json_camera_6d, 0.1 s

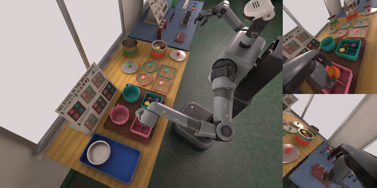R 514 -635 1370, -22 47 85, -92 -38 -3, 26, tips 17 17 123, 26 76 125, 6 43 74, -13 41 66. L 27 155 965, 17 55 82, 54 64 -55, 20, tips 17 -21 124, 26 -69 125, 6 -45 64, -14 -43 56. Base. Camera 1026, -1 -56 -83
{"right": {"position": [0.514, -0.635, 1.370], "rotation": [-0.307, 0.797, -0.519, -0.925, -0.379, -0.034], "gripper": 0.026, "thumb": [0.017, 0.017, 0.123], "index": [0.026, 0.076, 0.125], "middle": [0.006, 0.043, 0.074], "ring": [-0.013, 0.041, 0.066]}, "left": {"position": [0.027, 0.155, 0.965], "rotation": [0.825, -0.533, 0.185, 0.538, 0.642, -0.547], "gripper": 0.020, "thumb": [0.017, -0.021, 0.124], "index": [0.026, -0.069, 0.125], "middle": [0.006, -0.045, 0.064], "ring": [-0.014, -0.043, 0.056]}, "base": [0.000, 0.000, 0.000]}

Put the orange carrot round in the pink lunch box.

{"right": {"position": [0.514, -0.635, 1.370], "rotation": [-0.307, 0.797, -0.519, -0.925, -0.379, -0.034], "gripper": 0.026, "thumb": [0.017, 0.017, 0.123], "index": [0.026, 0.076, 0.125], "middle": [0.006, 0.043, 0.074], "ring": [-0.013, 0.041, 0.067]}, "left": {"position": [0.034, 0.163, 0.985], "rotation": [0.822, -0.551, 0.146, 0.525, 0.632, -0.571], "gripper": 0.005, "thumb": [0.019, -0.033, 0.122], "index": [0.025, -0.058, 0.122], "middle": [0.006, -0.045, 0.064], "ring": [-0.013, -0.043, 0.056]}, "base": [0.000, 0.000, 0.000]}
